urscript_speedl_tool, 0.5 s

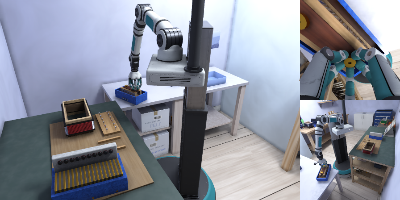R -126 735 1720, 0 100 0, 65 0 -76, 21, tips 0 -19 147, 17 -6 146, 11 15 146, -11 15 147, -17 -6 147. Base. Camera 1510, 0 44 90, 100 1 0

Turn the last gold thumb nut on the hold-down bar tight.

speedl(in_tool([0.000, 0.000, 0.000, 0.00, 0.00, 0.00]), a=5)
rq_move(203)
set_thumb([0.000, -0.015, 0.001])
set_index([0.015, -0.005, 0.001])
set_middle([0.007, 0.013, 0.001])
set_ring([-0.008, 0.012, 0.002])
set_little([-0.015, -0.005, 0.000])
set_base([0.000, 0.000, 0.000])
